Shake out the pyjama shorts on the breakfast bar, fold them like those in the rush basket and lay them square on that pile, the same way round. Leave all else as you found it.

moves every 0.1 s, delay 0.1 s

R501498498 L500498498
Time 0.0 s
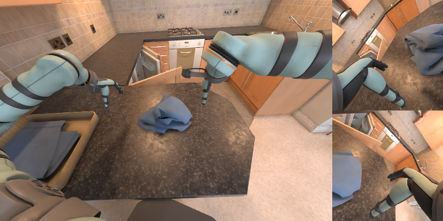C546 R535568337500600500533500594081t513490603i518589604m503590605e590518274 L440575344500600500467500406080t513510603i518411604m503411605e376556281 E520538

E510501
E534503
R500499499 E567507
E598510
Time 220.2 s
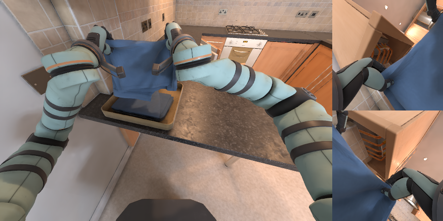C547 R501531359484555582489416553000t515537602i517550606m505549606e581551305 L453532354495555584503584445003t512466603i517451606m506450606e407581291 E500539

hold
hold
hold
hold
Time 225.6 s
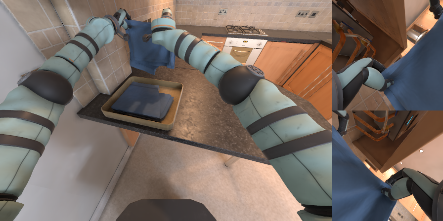C547 R501527410511555583507416554000t514537602i517550606m505549606e544538305 L454529423522555581486584447003t512466603i517451606m506450606e428541305 E500539

hold
hold
hold
hold
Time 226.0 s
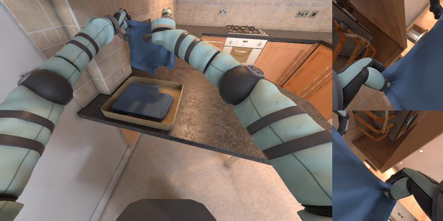C547 R501527410511555583507416554000t514537602i517550606m505549606e544538305 L454529423522555581486584447003t512466603i517451606m506450606e428541305 E500539

hold
hold
hold
hold
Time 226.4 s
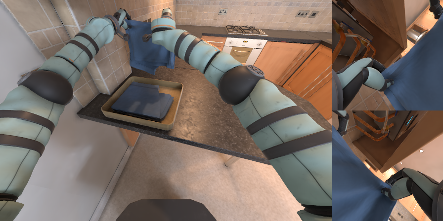C547 R501527410511555583507416554000t514537602i517550606m505549606e544538305 L454529423522555581486584447003t512466603i517451606m506450606e428541305 E500539

R502504495 L501504493
R501509494 L501509492e490507499
R501511494500501501500 L501511492
R501511494 L501511492500501501500
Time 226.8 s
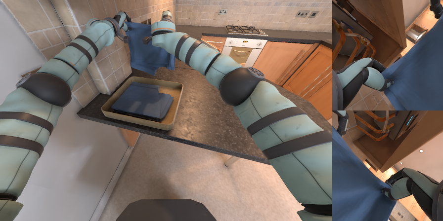C547 R501530409511555583507416554000t514537602i517550606m505549606e546541306 L454532422522555581486584447003t512466603i517451606m506450606e424544304 E500539

R500512493 L501512491
R500511492499500500500 L501511490
R501511492e504505501 L501511490499500500500
R500511491 L500511490
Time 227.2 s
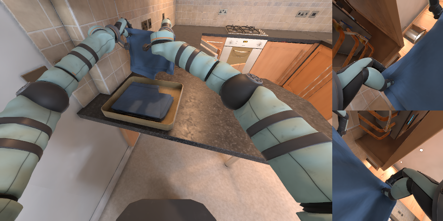C547 R500536407512556582508417555000t514537602i517550606m505549606e548544307 L454538420522555580485583447003t512466603i517451606m506450606e420551303 E500539

R500511490499501500500 L500511489
R500512489498501500500 L500512488499500501500
R499511488498500501500 L499512487498500501500
R498511487498500501500 L499511486498501500500
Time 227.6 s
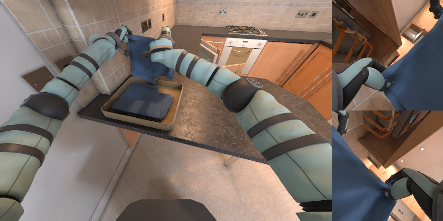C547 R500542403512557581508418556000t514537602i517550606m505549606e551549307 L453544417521557579485582445003t512466603i517451606m506450606e416558302 E500539

R498511485498501500500 L499511485498501500500
R498512483498501500500 L498511483498500501500
R497513482498501501500 L497512482498500501500
R497513482498501501500 L497513482498500501500e486511492
